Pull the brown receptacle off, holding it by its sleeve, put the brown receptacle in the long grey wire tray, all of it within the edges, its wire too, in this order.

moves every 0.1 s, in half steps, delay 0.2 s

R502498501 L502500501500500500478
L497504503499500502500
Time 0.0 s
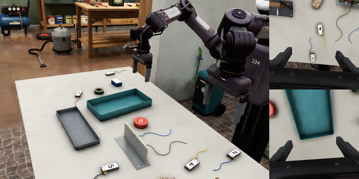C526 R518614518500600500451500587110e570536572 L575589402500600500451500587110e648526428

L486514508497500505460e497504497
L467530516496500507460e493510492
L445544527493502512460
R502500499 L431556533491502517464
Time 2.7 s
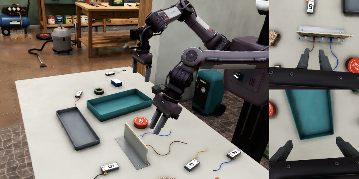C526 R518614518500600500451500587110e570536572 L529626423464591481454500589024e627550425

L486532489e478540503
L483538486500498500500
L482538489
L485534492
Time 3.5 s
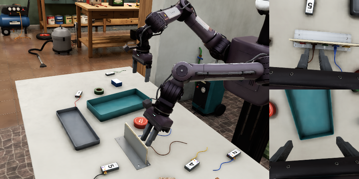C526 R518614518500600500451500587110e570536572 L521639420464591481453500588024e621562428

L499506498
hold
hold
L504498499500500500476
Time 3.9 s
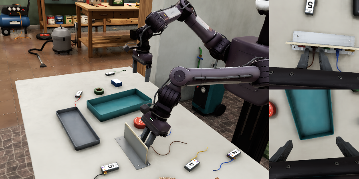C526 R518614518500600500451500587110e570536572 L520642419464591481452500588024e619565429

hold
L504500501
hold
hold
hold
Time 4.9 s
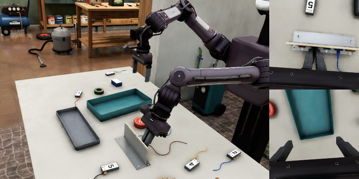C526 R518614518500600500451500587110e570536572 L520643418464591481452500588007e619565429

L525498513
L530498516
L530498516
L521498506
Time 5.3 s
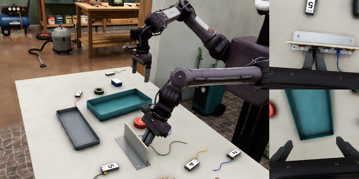C526 R518614517500600500451500587110e570536573 L521643419463591480452500588007e621563426

L514502504
L509502502
hold
hold
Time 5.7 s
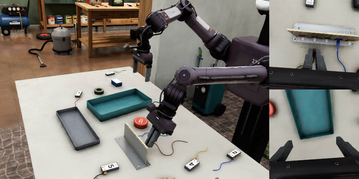C526 R518614518500600500451500587110e570536572 L526643422464591481452500588007e623562424

hold
L504488501500502500500
L504476501500504500500
L506454500500506500500
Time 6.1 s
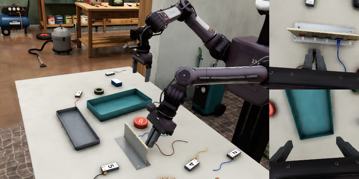C526 R518614518500600500451500587110e570536572 L526642422464591481453500588007e623562423

L507436502500510500500e507466508
L507418502499512498500
L509404503501514498500
L509400503501514498500
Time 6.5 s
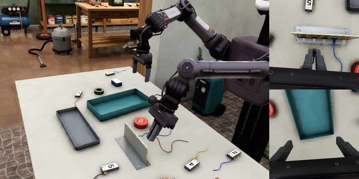C526 R518614518500600500451500587110e570536572 L526631422463591483458500591007e626554424

L509400502501514498500
L509402503499516498500
L511402503499516498500e504460534
L516408499501518498500
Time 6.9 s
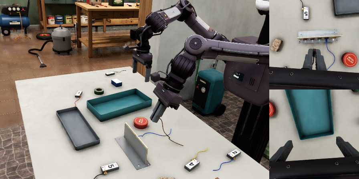C526 R518614518500600500451500587110e570536572 L527612423463592487467500594007e629547426

L524416495501520498500
L533430486499526498500
L546442478499532498500
L557456468501538498500
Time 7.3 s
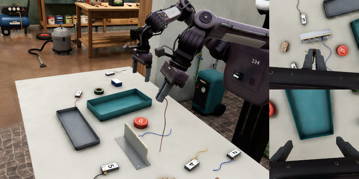C526 R518614518500600500451500587110e570536572 L531589422463593494484500599007e633537431

L566468463501542498500
L568476463499540498500
L564484464499538496500e538484482
L554488471499534496500
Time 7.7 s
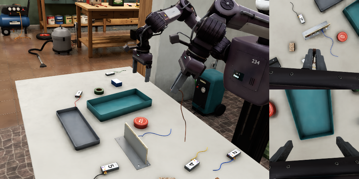C526 R518614518500600500451500587110e570536572 L541581416464593503510500600007e641533425

L544490478499526498500
L529494485501516498500
L518496490502510499500
L510498497
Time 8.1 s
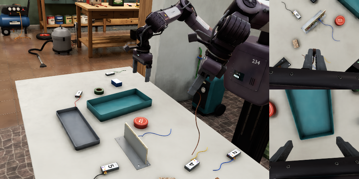C526 R518614518500600500451500587110e570536572 L554577409467594512536500593007e650529421

hold
hold
hold
hold
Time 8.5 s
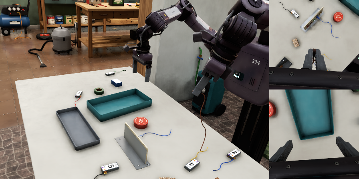C526 R518614518500600500451500587110e570536572 L555577408468594514539500592007e651529421

hold
L503500503
hold
L502500501
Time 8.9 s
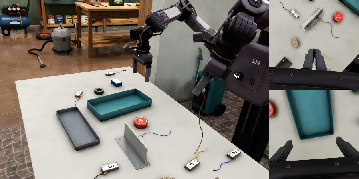C526 R518614518500600500451500587110e570536572 L555577408468594514539500592007e651529421

hold
hold
hold
hold
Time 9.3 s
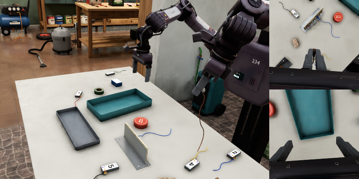C526 R518614518500600500451500587110e570536572 L555577408468594514539500592007e651529421

B504499497
B511497492
B518496487
L496504501499500498500 B524494483
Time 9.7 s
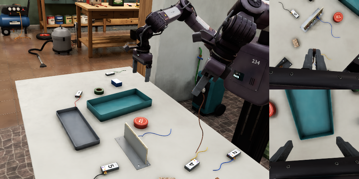C526 R518613518500600500451500587110e570536572 L555577409468594514539500592007e650529421

L498502501 B530492478
B535491474
B539490472
B542489470
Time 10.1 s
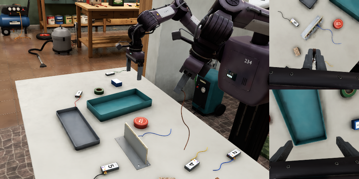C526 R507614523500600500456500590110e562536574 L538578412469594515544500590007e634529420

B545488467
B546488466
B546488466
B545488467
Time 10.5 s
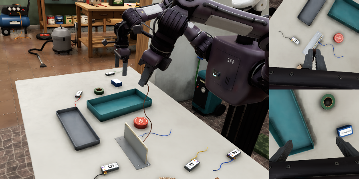C526 R490614534500600500465500594110e549536580 L510577420471594518552500585007e606529419

B543488469
B540489471
B536491473
B531492477
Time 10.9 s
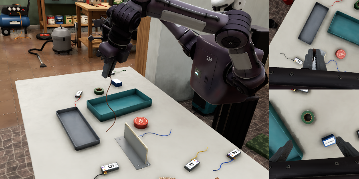C526 R472614548500600500474500597110e536536588 L480577433473594521561500579007e576529422

B525494481
B519495486
B513497490
B507499496
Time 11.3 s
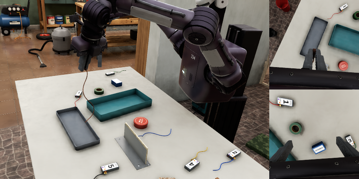C526 R460614559500600500481500598110e527536595 L459577444475594523566500575007e555529425

hold
hold
hold
hold
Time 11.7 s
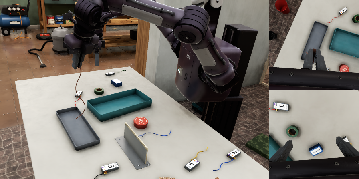C526 R457614562500600500483500599110e525536596 L455577447475594523568500574007e549529426

hold
hold
hold
hold
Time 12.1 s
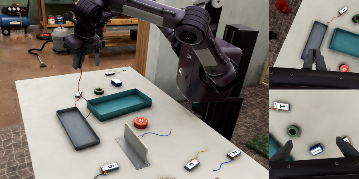C526 R457614562500600500483500599110e525536596 L455577446475594523568500574007e549529427

hold
hold
hold
hold
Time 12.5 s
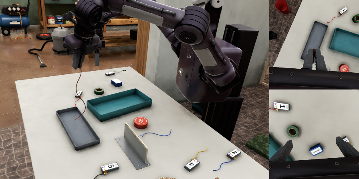C526 R457614562500600500483500599110e525536596 L455577446475594523568500574007e549529426

hold
hold
hold
hold
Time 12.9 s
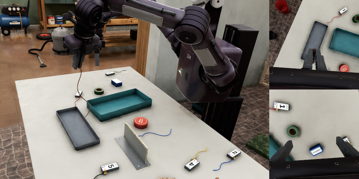C526 R457614562500600500483500599110e525536596 L455577446475594523568500574007e549529426

hold
hold
hold
hold
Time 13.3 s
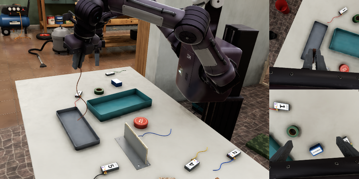C526 R457614562500600500483500599110e525536596 L455577446475594523568500574007e549529426

hold
hold
hold
hold
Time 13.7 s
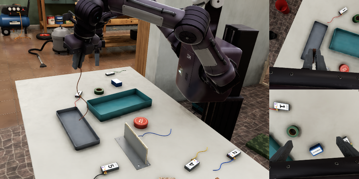C526 R457614562500600500483500599110e525536596 L455577446475594523568500574007e549529426

hold
hold
hold
L504504499
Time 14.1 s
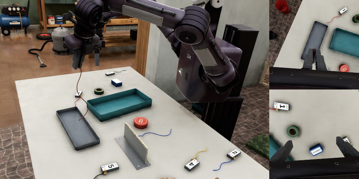C526 R457614562500600500483500599110e525536596 L455577446475594523568500574007e549529426

L504512499
L504522499
L504530499
L505540496
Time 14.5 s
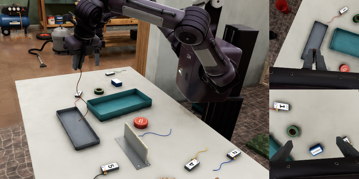C526 R457614562500600500483500599110e525536596 L455579446475594523568500574007e549530424

L505550496
L505554494
L505554496
L502556501
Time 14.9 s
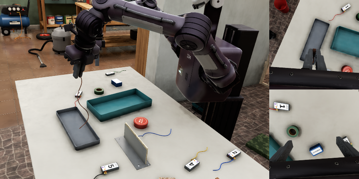C526 R457614562500600500483500599110e525536596 L455588446475594523568500574007e549533419

L498556509498500501500
L490558522497500497500
L483558534496500495500e461518531
L476558545494500493500
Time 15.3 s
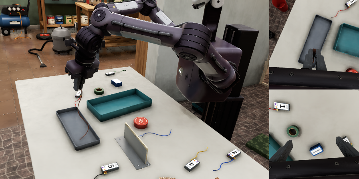C526 R457614562500600500483500599110e525536596 L455601446475594523568500574007e548539414

L473558550492500494500
L472560552494500493500
L474560552494500493500
L477564549494500493500
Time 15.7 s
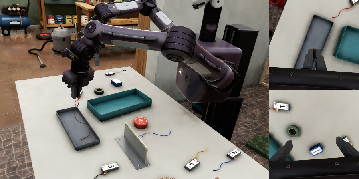C526 R457614562500600500483500599110e525536596 L449616457481596518568500574007e536545426

L480566546492500494500
L483568541492500494500
L484564538494500495500
L488558531497500497500
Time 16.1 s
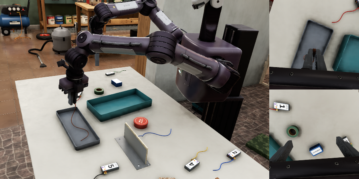C526 R457614562500600500483500599110e525536596 L444629467486598513568500574007e528551437

L492548523497500497500
L497540511
L500532506
L501522502
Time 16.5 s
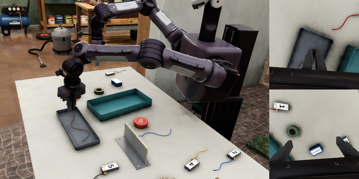C526 R457614562500600500483500599110e525536596 L440642474490599510568500574007e523561450

L502514501
hold
hold
hold
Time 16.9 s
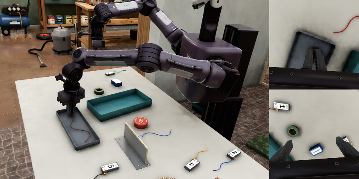C526 R457614562500600500483500599110e525536596 L439648475490599510568500574007e522565451

hold
hold
L505498496
L507498496
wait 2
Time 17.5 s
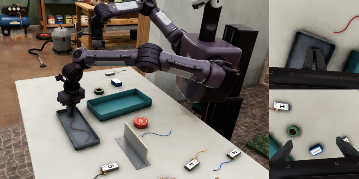C526 R457614562500600500483500599110e525536596 L439648475490599510568500574007e522565451

hold
L504498499500500500513
hold
hold
L505500496
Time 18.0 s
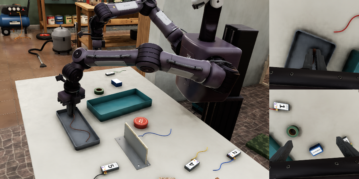C526 R457614562500600500483500599110e525536596 L439648475490599509568500574007e522565451

hold
hold
L506492498
L506480498
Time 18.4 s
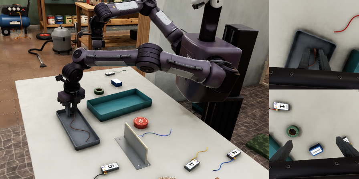C526 R457614562500600500483500599110e525536596 L440648475490599509568500574020e522565451

L506458498
L507438496
L511426488500500500507
L516420478
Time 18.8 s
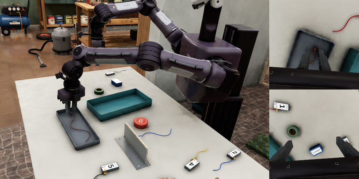C526 R457614562500600500483500599110e525536596 L440641475490599509568500573020e523560451

L520420471500500500514
L523422466
L524426468500500500510
L523438472
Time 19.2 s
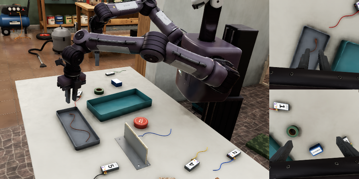C526 R457614562500600500483500599110e525536596 L442626471489599509568500573028e526553448

L517454480
L512472486
L508486491
L507494494
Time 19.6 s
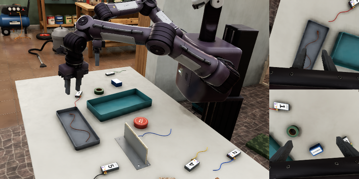C526 R457614562500600500483500599110e525536596 L446612465489599509568501573038e530545445

L506498498500498500503
hold
L504500499500500500500
hold
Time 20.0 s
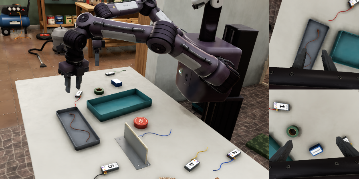C526 R457614562500600500483500599110e525536596 L446610464489599509567500574038e530544445

L504500499500500500503
L506500498
hold
hold
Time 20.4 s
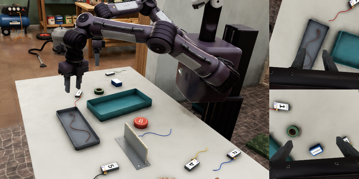C526 R457614562500600500483500599110e525536596 L446610464490599509567500574041e530544446

hold
hold
hold
hold
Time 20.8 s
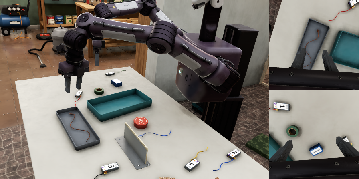C526 R457614562500600500483500599110e525536596 L446610464490599509567500574041e530544446

hold
hold
hold
hold
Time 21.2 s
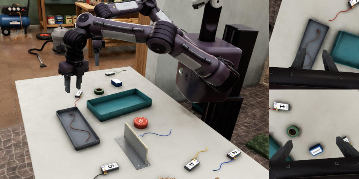C526 R457614562500600500483500599110e525536596 L446610464490599509567500574041e530544446

hold
hold
hold
hold
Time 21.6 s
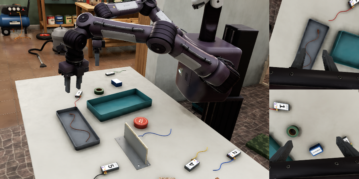C526 R457614562500600500483500599110e525536596 L446610464490599509567500574041e530544446

done
